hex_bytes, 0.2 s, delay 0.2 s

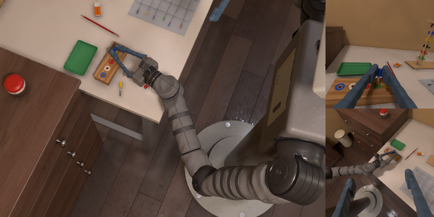R 147 1002 656, -53 80 -29, -44 3 90, 124. L -126 1335 650, -77 9 63, 63 1 78, 9. Camera 2210, 3 95 31, 100 -3 0

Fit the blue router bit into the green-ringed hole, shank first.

8008008008008008000007D5800804800800800FFF
